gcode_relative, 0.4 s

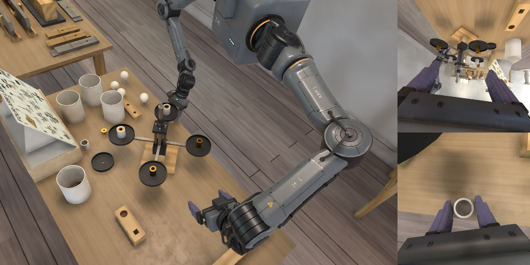R 223 -125 30, 41 29 -87, 57 -82 0, 45. L 312 499 349, 7 -78 -62, 100 9 0, 94. Base. Camera 557 813 1145, -30 -56 -77, -93 34 12

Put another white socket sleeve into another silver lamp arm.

T1 G91 G1 X0.2 Y0.0 Z0.0 A0.0 B0.0 C0.0 S0.0
T2 G91 G1 X0.0 Y0.0 Z0.0 A0.0 B0.0 C0.0 S94.0
